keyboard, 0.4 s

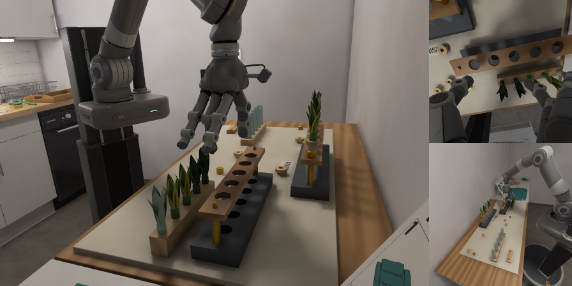R 20 198 668, -1 100 -2, -57 -2 -82, 110, tips 0 -70 176, 30 125 157, 0 62 178, -30 125 157. Camera 380, -2 30 95, 100 5 0

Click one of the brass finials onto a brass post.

> a10 w95 k1 e14 j1 x27 thumb 0 10 0 middle 0 -14 0
